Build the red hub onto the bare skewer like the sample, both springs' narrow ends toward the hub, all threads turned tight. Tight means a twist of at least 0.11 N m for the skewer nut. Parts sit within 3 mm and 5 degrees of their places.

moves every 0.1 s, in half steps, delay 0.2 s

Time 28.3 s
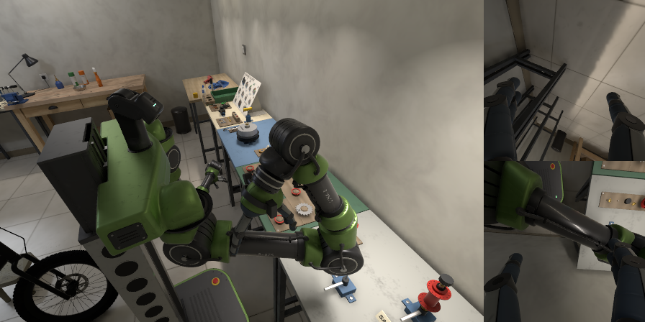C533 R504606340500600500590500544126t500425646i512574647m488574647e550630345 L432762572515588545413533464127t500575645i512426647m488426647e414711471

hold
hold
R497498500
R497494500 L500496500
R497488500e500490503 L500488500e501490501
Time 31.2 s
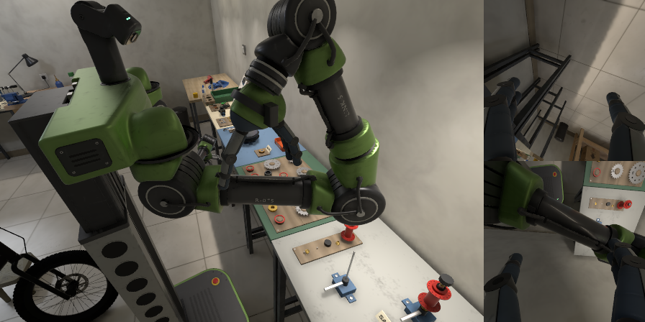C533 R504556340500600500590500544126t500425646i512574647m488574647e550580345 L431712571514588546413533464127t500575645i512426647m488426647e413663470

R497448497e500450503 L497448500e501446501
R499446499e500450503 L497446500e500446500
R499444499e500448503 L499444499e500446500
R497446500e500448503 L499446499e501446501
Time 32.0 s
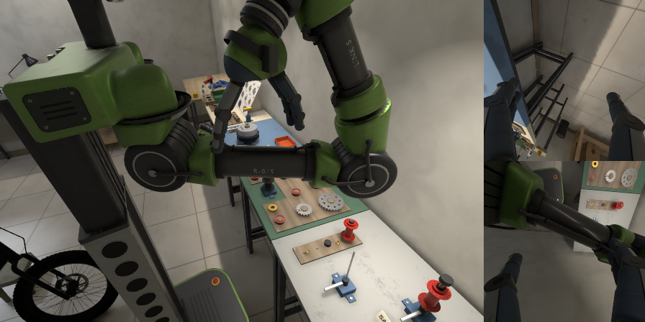C533 R504538340500600500590500544126t500425646i512574647m488574647e550562345 L431694571514588546413533464127t500575645i512426647m488426647e413644470

R497448497e500450503 L499446499e501446501
R497446500e500448503 L499446499e501446501
R497446500e500448503 L499446501e501446501
R497444500e500448503 L499446501e501446501
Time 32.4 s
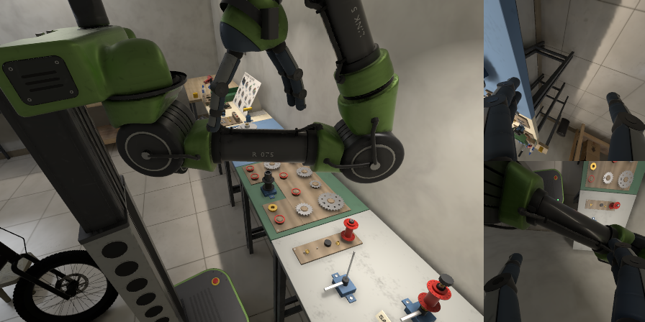C533 R504528340500600500590500544126t500425646i512574647m488574647e550552345 L431684571514588546413533464127t500575645i512426647m488426647e413635470

R497446497e500450503 L497448500e501446501
R497446497e500448503 L499446499e500446500
R497446497e500448503 L499444499e500446500
R497446500e500448503 L499444499e501446501
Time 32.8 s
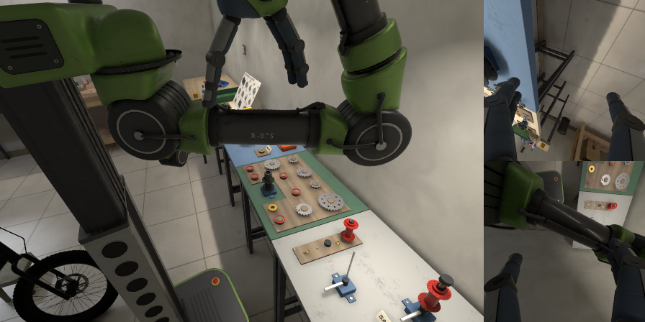C533 R504519340500600500590500544126t500425646i512574647m488574647e550543345 L431675571514588546413533464127t500575645i512426647m488426647e413626470

R497450500e500452503 L499448499e501446501
R497456500e500458503 L499456499e501446501
R497462497e499466501 L499464499e500452500
R497470497e499472501 L499470499e500462500
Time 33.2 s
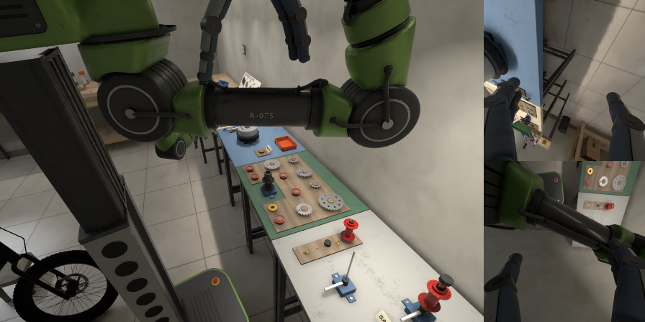C533 R504510340500600500590500544126t500425646i512574647m488574647e550534345 L431666571514588546413533464127t500575645i512426647m488426647e413616470

R497478497 L497478500e501476501
L497486500
hold
R497496500
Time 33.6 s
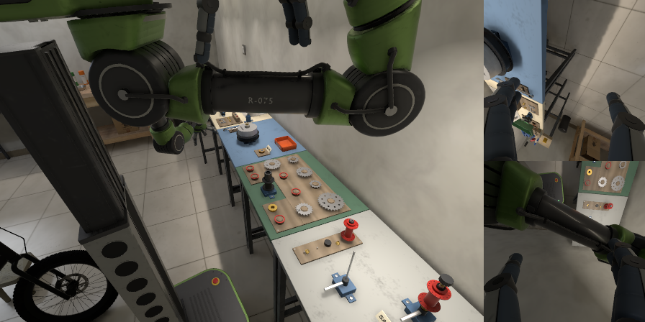C533 R504506340500600500590500544126t500425646i512574647m488574647e550530345 L431662571514588546413533464127t500575645i512426647m488426647e413611470

hold
hold
hold
R506514500490488504500t500505500i500495500m500495500
R516534504479474510500t500512500i500488500m500488500
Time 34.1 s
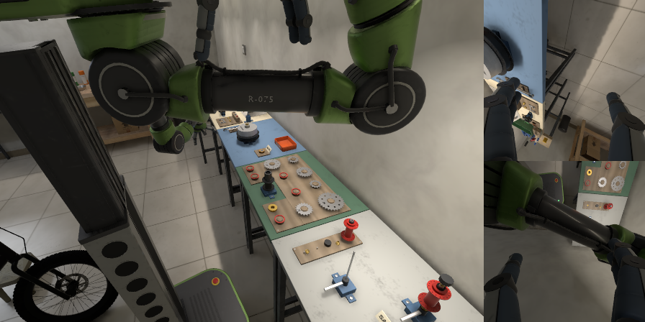C533 R504506340500600500590500544126t500425646i512574647m488574647e550530345 L431662571514588546413533464127t500575645i512426647m488426647e413611470

R528556511466456515500
R540572517456442519500t500511499i500490499m500490499
R554590522449430520500t500511499i500489499m500489499
R562606525446424520500t500511500i500489500m500489500
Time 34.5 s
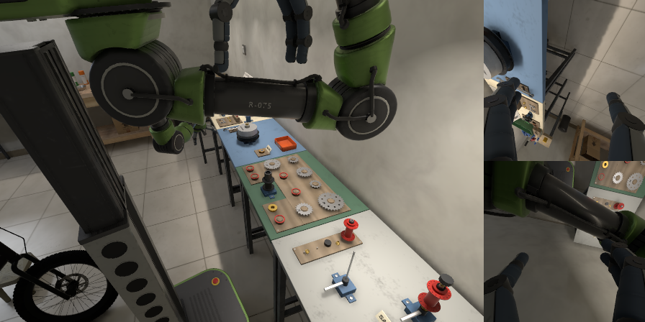C533 R508514341494598482577516562106t500438646i512561647m488561647e547545364 L431662571514588546413533464127t500575645i512426647m488426647e413611470

R570618526449420518500t500512500i500488500m500488500
R575624526456420516500t500513500i500487500m500487500
R577626527463422515500t500512500i500488500m500488500
R580628530470426516500t500512500i500488500m500488500
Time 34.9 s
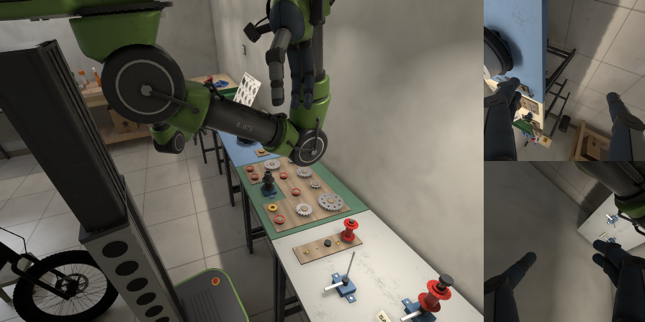C533 R521534345498587451539546580078t500452645i512547647m488547647e523579383 L431662572514588545413533464127t500575645i512426647m488426647e413611470

R578630532479432513500t500512500i500488500m500488500
R577630536489436514500t500512500i500488500m500488500
R573632537497442514500t500512500i500488500m500488500
R570632537504448516500t500512500i500488500m500488500
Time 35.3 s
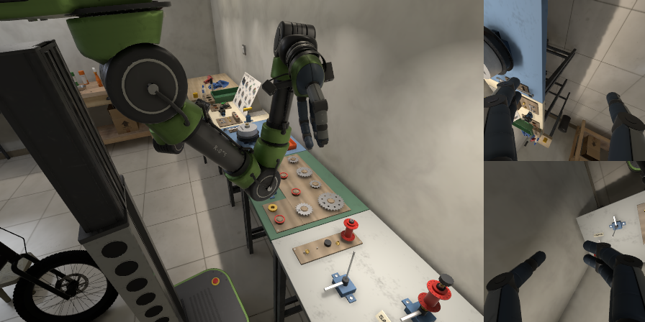C533 R535556351514579441500560580049t500466646i512533647m488533647e497600378 L431662572515588545413533464127t500575645i512426647m488426647e413611470

R567632540511454517500t500511500i500488500m500488500
R564630540519460518500t500508498i500494499m500494499
R561630543524466521500t500503500i500498500m500498500
R560632545529470522500t500506498i500495499m500495499
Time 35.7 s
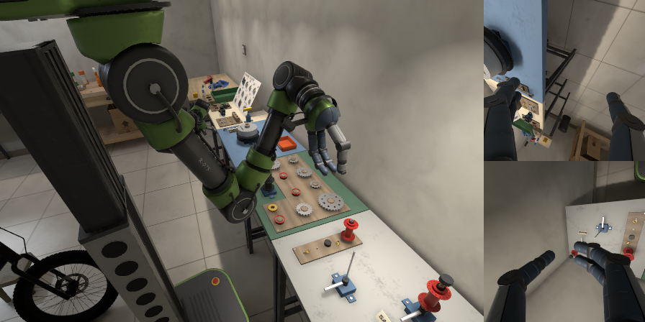C533 R547579359522583449470555578024t500479645i512520647m488520647e483608370 L431662572515588545413533464127t500575645i512426647m488426647e413611470

R558632546531474522500t500515494i500488496m500488496
R557632547533474524500t500502500i500498500m500498500
R556630549536476524500t500507498i500493498m500493498
R554630547538478524500t500491504i500505502m500505502
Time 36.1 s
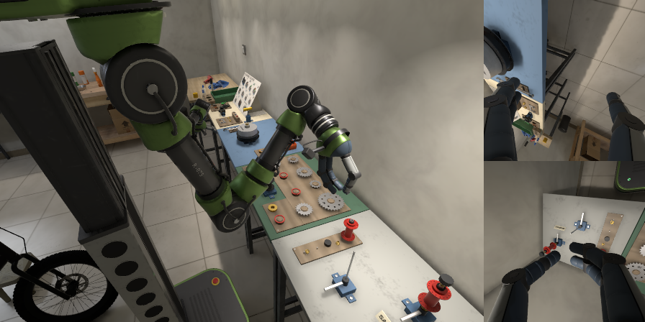C533 R558606369515594470448533579008t500488642i512514645m488514645e480610366 L431662572515588545413533464127t500575645i512426647m488426647e413611470

R550620543537482522500
R546608539534484519500
R537588531530488515500i500503501
R529566522524492512500
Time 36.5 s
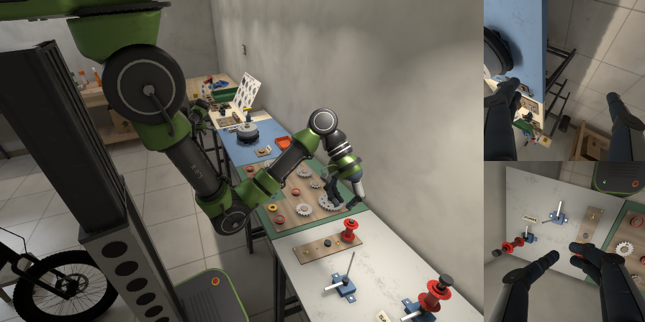C533 R565625377505599489437512577018t500482645i512517646m488517646e481609364 L431662572515588545413533464127t500575645i512426647m488426647e413611470

R519538513516496507500
hold
hold
hold
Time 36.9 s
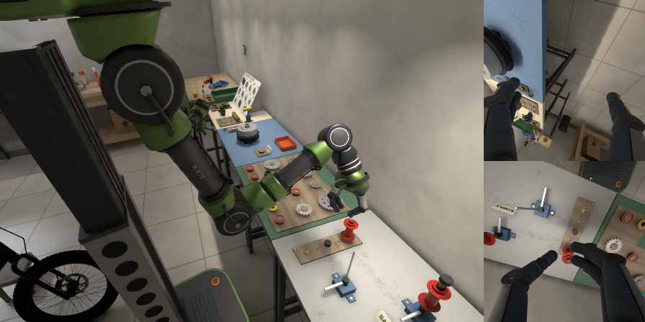C533 R569634381499600500434500575020t500481646i512518646m488517646e483609363 L431662572514588545413533464127t500575645i512426647m488426647e413611470

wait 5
R499498496
hold
R499498496
hold
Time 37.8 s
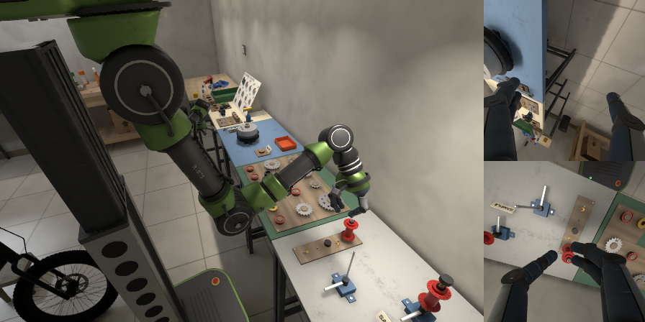C533 R569634381500600500434500575020t500481646i512518646m488517646e483609363 L431662572515588545413533464127t500575645i512426647m488426647e413611470

hold
R500522500504498499500
R501548501511496497500
R504580504517494494500
R506598508521492496500
R509608514524490493500
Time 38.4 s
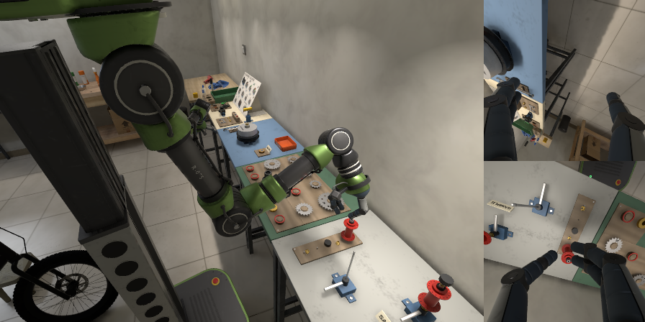C533 R570639381501600504433498574020t500481646i512518646m488517646e480610362 L431662572514588545413533464127t500575645i512426647m488426647e413611470

R510610518524490493500
R514610522520494494500
R517610528514496497500
R523604537508498497500
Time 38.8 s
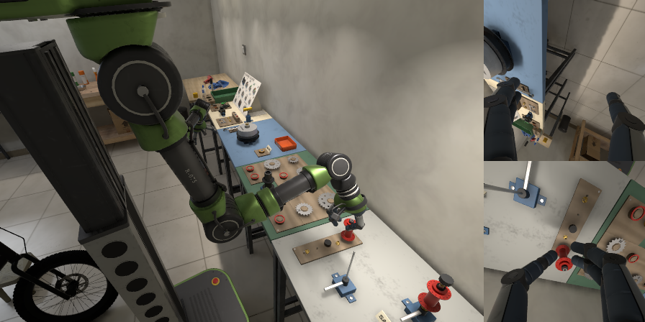C533 R571657384503598517429490570020t500481646i512518646m488517646e476611359 L431662572515588545413533464127t500575645i512426647m488426647e413611470

R524598541
R520582537
R514564528
R507538515
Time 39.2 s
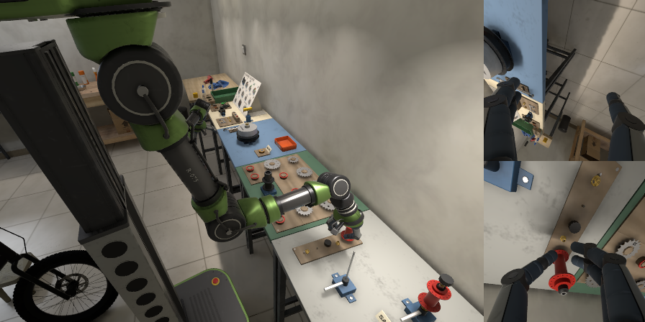C533 R576676391504598522428488568020t500481646i512518646m488517646e481610361 L431662572514588545413533464127t500575645i512426647m488426647e413611470

hold
hold
hold
hold
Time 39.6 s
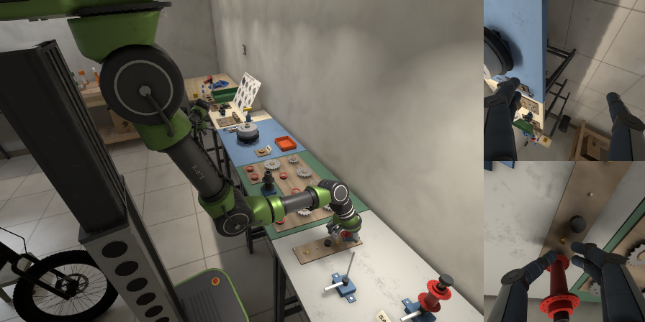C533 R577682394504598522428488568020t500481646i512518646m488517646e483609363 L431662572514588545413533464127t500575645i512426647m488426647e413611470

hold
hold
R497500497497510503500
R497500497494522503500
R494498497492534506500
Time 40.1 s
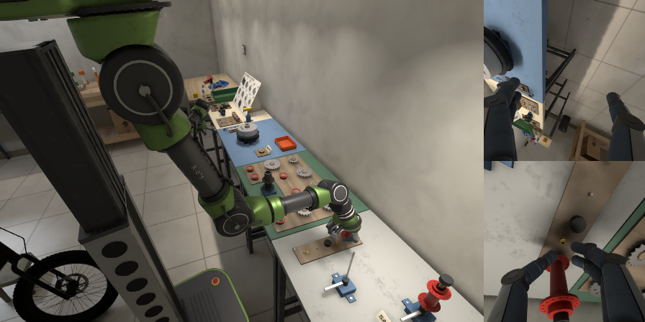C533 R577682394504598521429488569020t500481646i512518646m488517646e483609363 L431662572514588545413533464127t500575645i512426647m488426647e413611470

R494498497489540506500
R493500499487542507500
R493500499487542507500
R494500497489542509500
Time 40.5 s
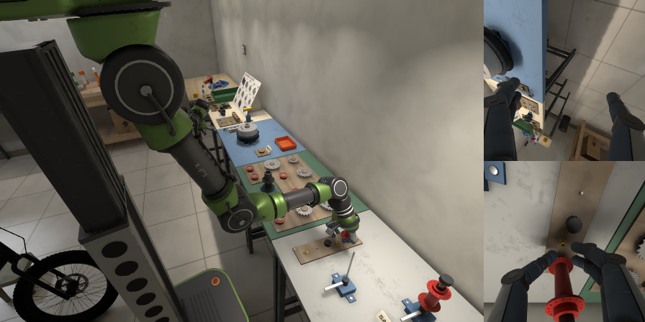C533 R576683393505599514446491584020t500481646i512518646m488517646e486608366 L431662572514588546413533464127t500575645i512426647m488426647e413611470

R494498497489542509500
R494498497489542509500
R494498497487542507500
R494500497489538506500
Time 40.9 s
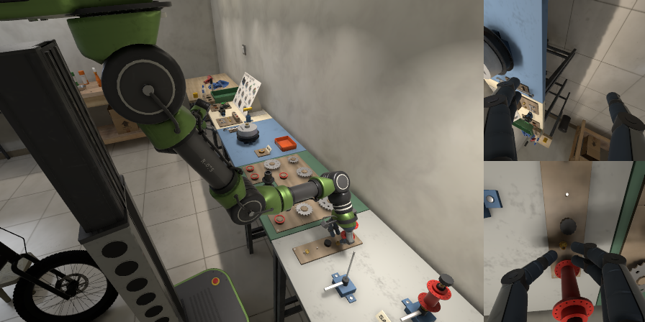C533 R575683393503600507469495595020t500481646i512518646m488517646e493605370 L431662572514588545413533464127t500575645i512426647m488426647e413611470

R494500497490532507500
R496498499494520506500
R497498500497510503500
hold
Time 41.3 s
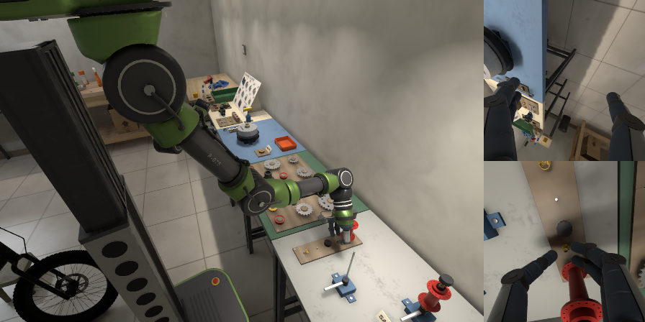C533 R575683393500600500489500599020t500481646i512518646m488517646e499601373 L431662572514588545413533464127t500575645i512426647m488426647e413611470

hold
hold
R500498497
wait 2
R499510499
R499520499501502499500
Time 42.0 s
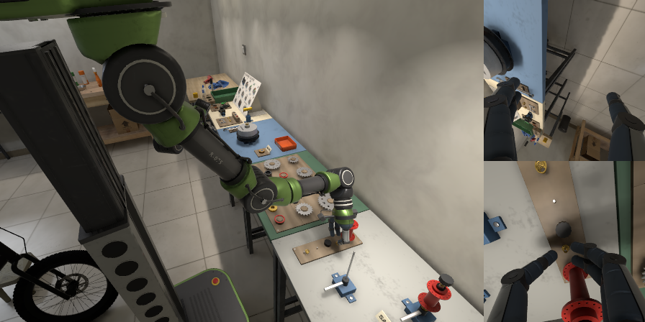C533 R575683393500600500490500600020t500481646i512518646m488517646e499601374 L431662572514588545413533464127t500575645i512426647m488426647e413611470

R497526500
R497526500
R499524499
R499520499
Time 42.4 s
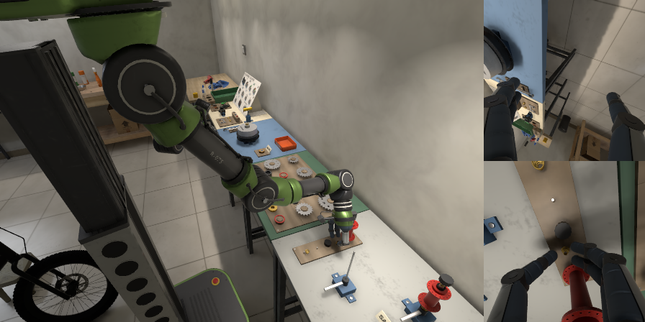C533 R575686393500600500491500600020t500481646i512518646m488517646e501600374 L431662572515588545413533464127t500575645i512426647m488426647e413611470

R499512499
R499506499
hold
hold
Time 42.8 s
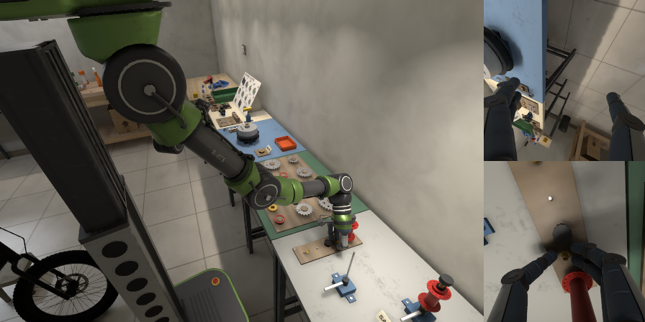C533 R575690393500600500491500600020t500481646i512518646m488517646e502599375 L431662572514588545413533464127t500575645i512426647m488426647e413611470

hold
R497502497
R499504499
hold
R499504499
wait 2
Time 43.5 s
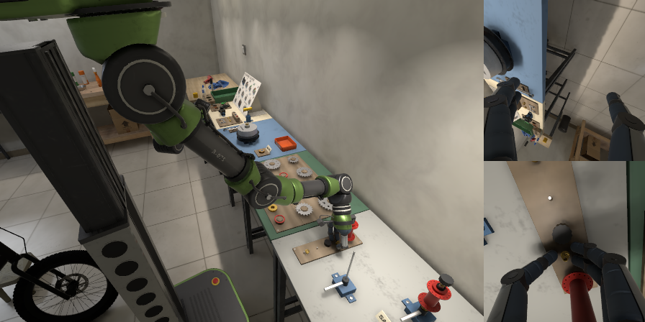C533 R575690393500600500491500600020t500481645i512518646m488517646e503598375 L431662572515588545413533464127t500575645i512426647m488426647e413611470

hold
Rt500504500i500495500m500496500
hold
Rt500505500
Rt500505500i500495500m500496500
Rt500505500i500495500m500496500
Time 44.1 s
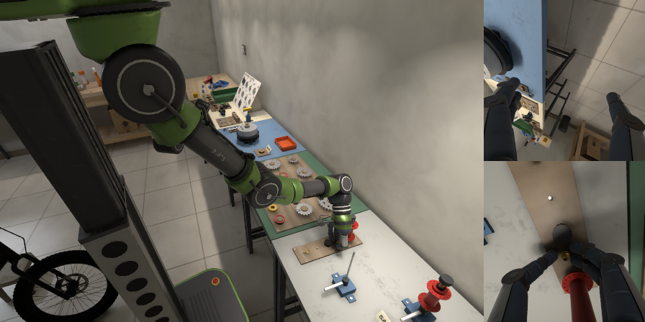C533 R575690393500600500491500600014t500483645i512514646m488515646e503598375 L431662572515588545413533464127t500575645i512426647m488426647e413611470

Rt500505500i500495500m500496500
Rt500505500i500495500m500496500
Rt500505500i500495500m500496500
Rt500501500i500499500m500501500
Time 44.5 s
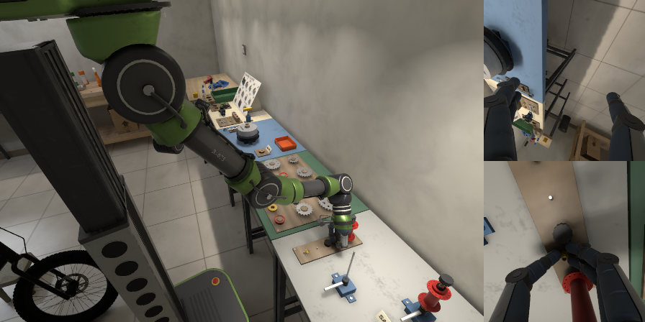C533 R575690393500600500491500600006t500487645i512509647m488511646e503598375 L431662572515588545413533464127t500575645i512426647m488426647e413611470

Rt500503498i500499499m500498499
hold
Rt500504499i500498499m500496499
R497496497
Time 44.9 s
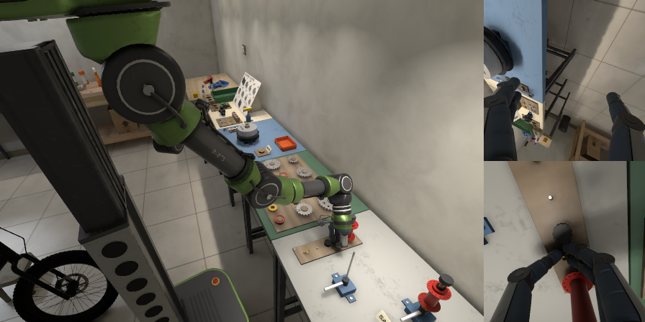C533 R575690393500600500491500600002t500489645i512506646m488510646e503598375 L431662572515588545413533464127t500575645i512426647m488426647e413611470

R497482497
R499458496500498500500
R499430496500494500500
R497406492500492500500
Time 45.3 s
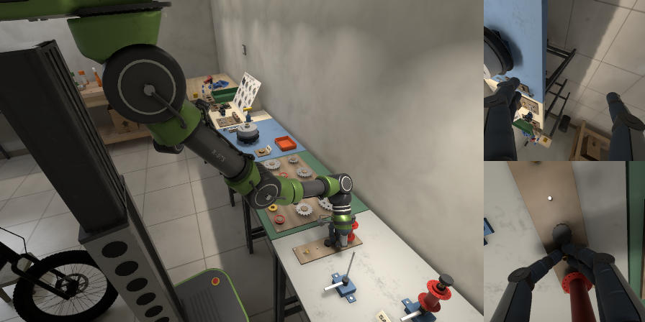C533 R575688393500600500491500600001t500489645i512505645m488510647e501600374 L431662572514588545413533464127t500575645i512426647m488426647e413611470

R496390484500490500500
R494382475500488500500
R494380463501488501500
R492382451501488501500
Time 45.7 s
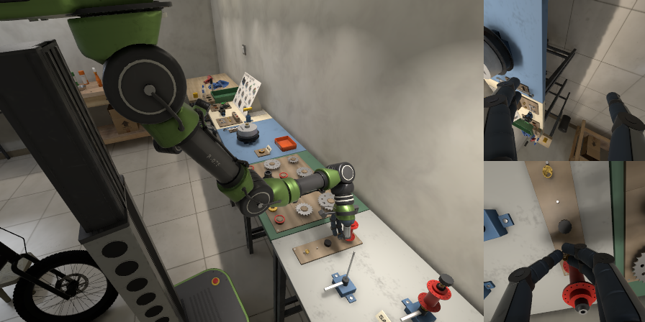C533 R575672392500600500486500599001t500490645i512505645m488510647e494604371 L431662572515588545413533464127t500575645i512426647m488426647e413611470

R492388436500488500500
R491398424499488501500
R489412408499488501500
R486426397499488501500
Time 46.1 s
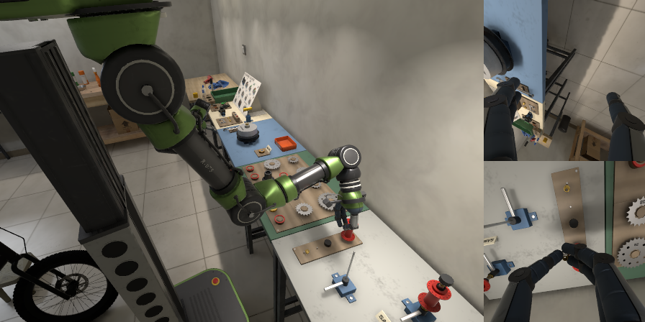C533 R573652383500600501479499598001t500490645i512505645m488510647e490606366 L431662572515588545413533464127t500575645i512426647m488426647e413611470

R485444387500488500500
R486460388500488500500
R486478397500490500500
R489488422t500502499m500495498
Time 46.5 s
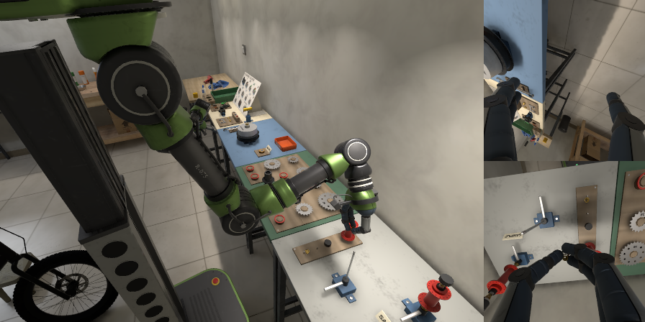C533 R571640366500600501472499596001t500490645i512505645m488510647e486608360 L431662572515588545413533464127t500575645i512426647m488426647e413611470

R494496455497496500500
hold
hold
hold
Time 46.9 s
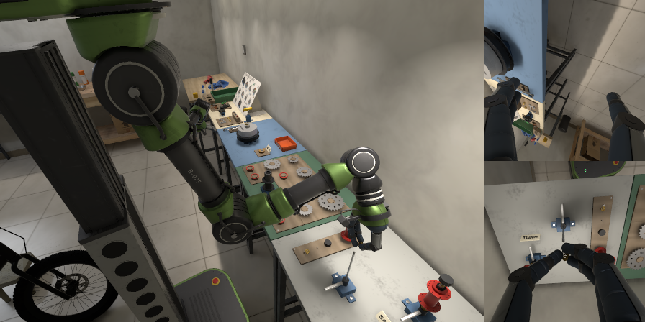C533 R570638353500600501468499595001t500489645i512505645m488510647e484609357 L431662571515588546413533464127t500575645i512426647m488426647e413611470

hold
hold
hold
R487506496
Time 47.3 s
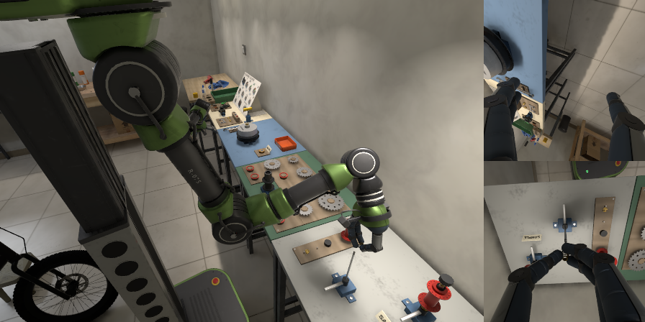C533 R570638353500600500468500595001t500489645i512505645m488510647e484609357 L431662572514588546413533464127t500575645i512426647m488426647e413611470

R479512496
R473520496
R479522496
R486526497
R493526499
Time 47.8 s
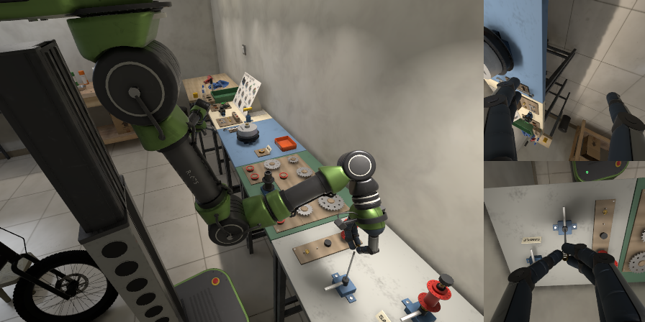C533 R566641353500600500468500595001t500489645i512505645m488510647e479610356 L431662572514588546413533464127t500575645i512426647m488426647e413611470

R499524499
R499522499501500499500
R497532497504500496500
R497544497506500491500
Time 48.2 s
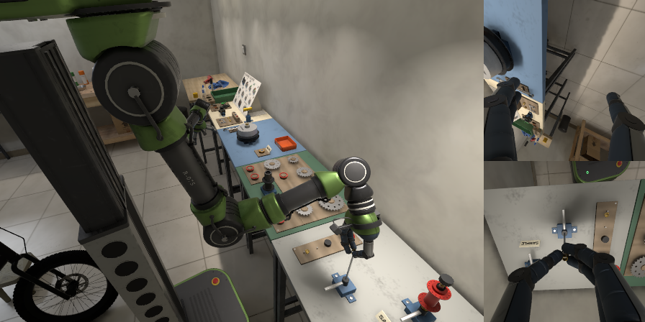C533 R566645353500600500468500595001t500489645i512505645m488510647e478611356 L431662572514588545413533464127t500575645i512426647m488426647e413611470

R496556496511500486500
R496564496514500480500
R494570497515500479500
R494572497515500479500
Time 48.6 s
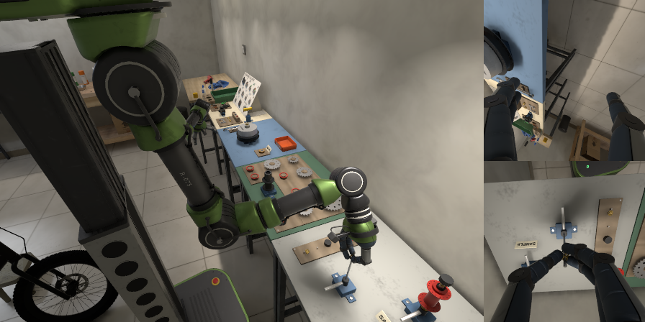C533 R566653353505600504468498595001t500489645i512505645m488510647e472612355 L431662572514588545413533464127t500575645i512426647m488426647e413611470

R496572499513500484500
R497574497508500489500
R499572499m500499500
R499568499t500501500
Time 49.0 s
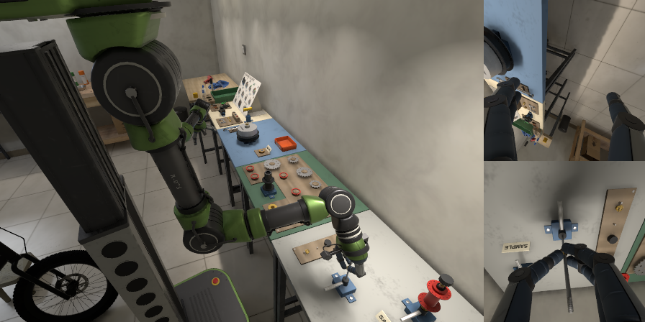C533 R566667353516598513467493594000t500491644i512505645m488507646e465613353 L431662572515588546413533464127t500575645i512426647m488426647e413611470

R499556499
R499540499
R499522499
Rm500498499
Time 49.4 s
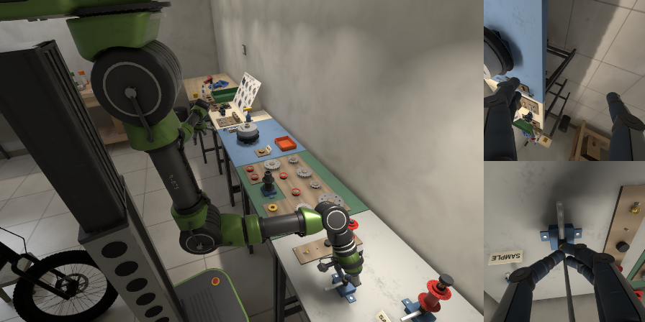C533 R566677353518598513467493594000t500491645i512505645m488508646e464613353 L431662572514588545413533464127t500575645i512426647m488426647e413611470

R499506499
Rm500498500
hold
hold
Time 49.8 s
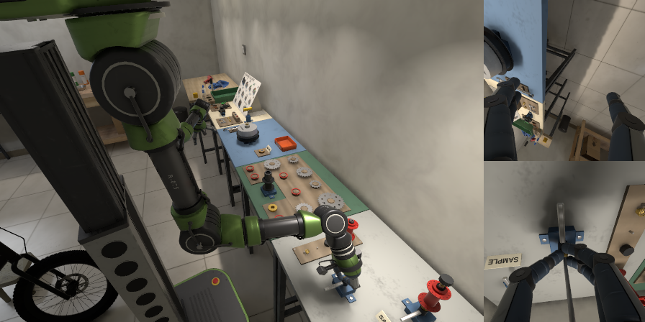C533 R566678353518597513467493594000t500491645i512505645m488508646e464613353 L431662572515588545413533464127t500575645i512426647m488426647e413611470

Rm500498499
Rt500501500m500499499
Rt500498500i500502500m500500499
Rt500497500i500503500m500501499
Rt500496500i500505500m500503499
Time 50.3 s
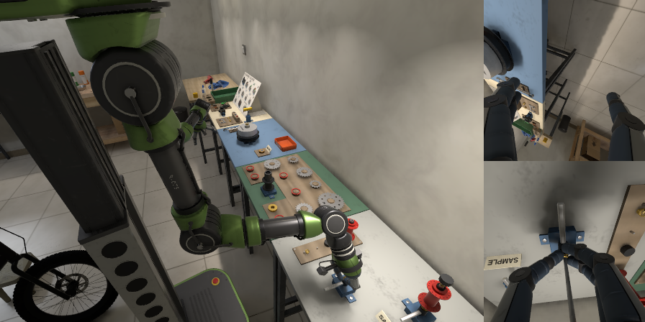C533 R566678353518597513467493594000t500490645i512505645m488510646e464613353 L431662572515588546413533464127t500575645i512426647m488426647e413611470

Rt500491500i500511501m500508500
Rt500491500i500511501m500509500
Rt500494501m500506501
hold
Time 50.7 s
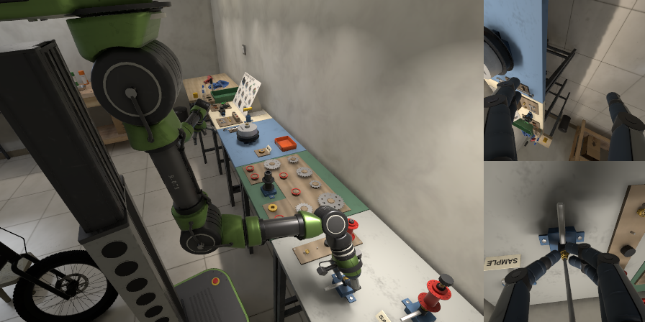C533 R566679353518598513467493594016t500482645i512514646m488516646e465613353 L431662572514588546413533464127t500575645i512426647m488426647e413611470

Ri500502500
hold
Ri500501500
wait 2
R470478499t500492500i500509500m500508500
R443458503t500484500i500517500m500516500
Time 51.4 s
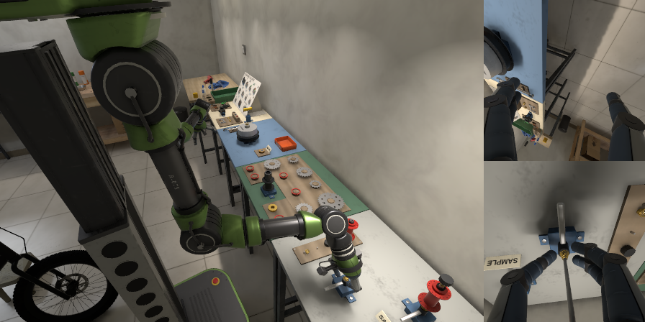C533 R566679353518598513467493594022t500480646i512519646m488519647e465613353 L431662572514588545413533464127t500575645i512426647m488426647e413611470

R427432521t500482499i500518500m500518500
R427416543i500513500
R440406564
R453404580t500498500
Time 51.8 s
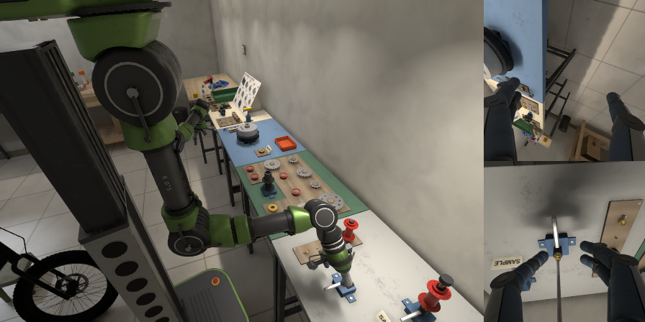C533 R555669356518597513467494594056t500463645i512536647m488536647e454613352 L431662571514588546413533464127t500575645i512426647m488426647e413611470

R470406591
R483408598
R495412605499500504500
R508418609497500509500
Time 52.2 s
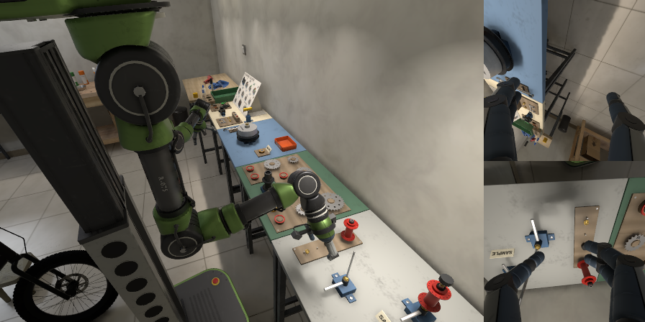C533 R549653371518597513467494594060t500461645i512538646m488538647e453613351 L431662572514588545413533464127t500575645i512426647m488426647e413611470

R527430613494500511500
R548444611493500513500
R572470601493500513500
R590498582493500513500
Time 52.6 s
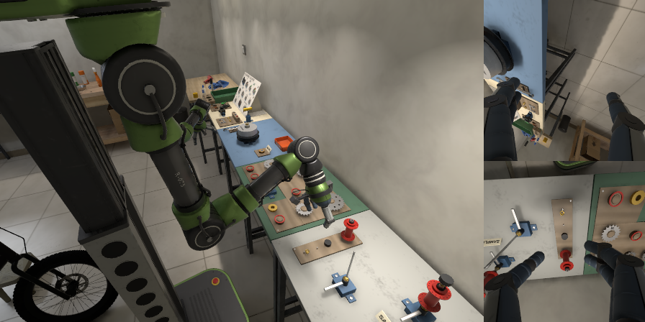C533 R553640390513599509468495594060t500461645i512538646m488538647e469612360 L431662572514588546413533464127t500575645i512426647m488426647e413611470

R604530554493500510500
R609554526493500510500
R606574497493500510500
R599582482493500510500
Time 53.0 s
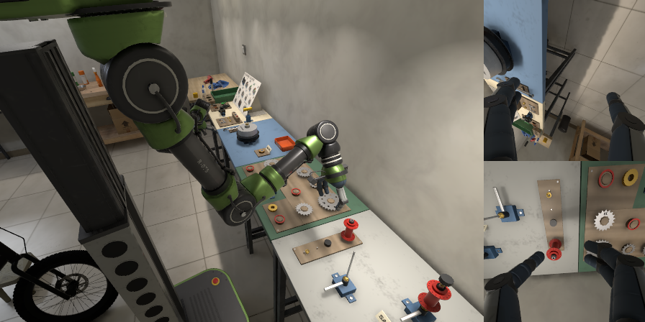C533 R572645402505600504468498595060t500461645i512538646m488538647e489606372 L431662572514588545413533464127t500575645i512426647m488426647e413611470

R580584475496500507500
R561574475496500504500
R534550483
R514524489
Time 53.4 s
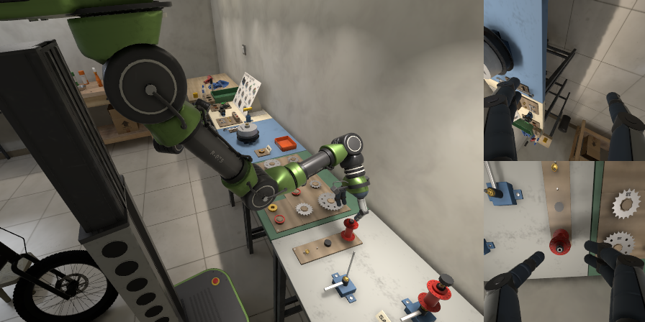C533 R585657399500600500468500595060t500461645i512538646m488538647e502598376 L431662572514588545413533464127t500575645i512426647m488426647e413611470

hold
hold
hold
hold
